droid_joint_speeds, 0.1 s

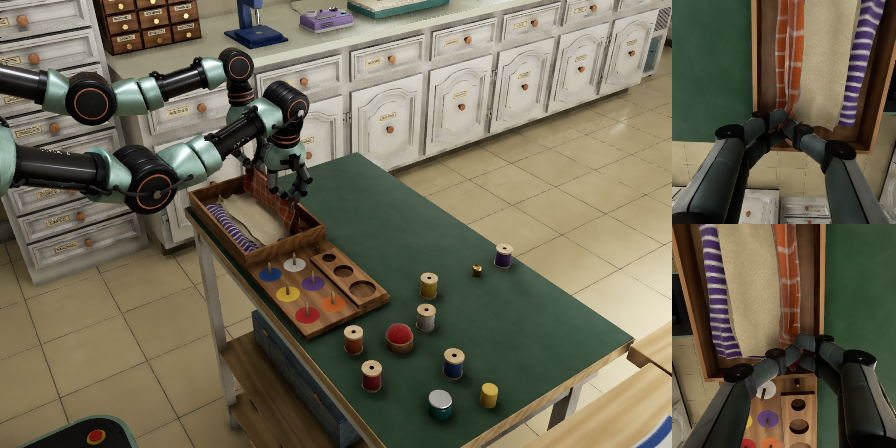R joints 53 -11 51 2 -102 10, 655 -99 111, 0 16 -99, 100 -1 0, 0, tips 0 8 141, 12 20 145, -12 21 145. L joints 58 -12 41 3 -98 10, 668 83 111, 0 -16 -99, -100 1 0, 0, tips 0 7 146, 12 -5 147, -12 -4 147. Torso joints 734. Base. Camera 122 -1151 827, 44 70 -56, 84 -55 -2

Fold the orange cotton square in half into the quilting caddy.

[-0.12, -0.01, 0.10, -0.03, 0.02, -0.01, 1.00, 0.000, 0.000, 0.000, 0.000, 0.000, 0.000, 0.000, 0.000, 0.000, -0.07, 0.01, 0.03, -0.01, 0.04, -0.01, 1.00, 0.000, 0.000, 0.000, 0.000, 0.000, 0.000, 0.000, 0.000, 0.000, 0.000, 0.000, 0.000, 0.00]
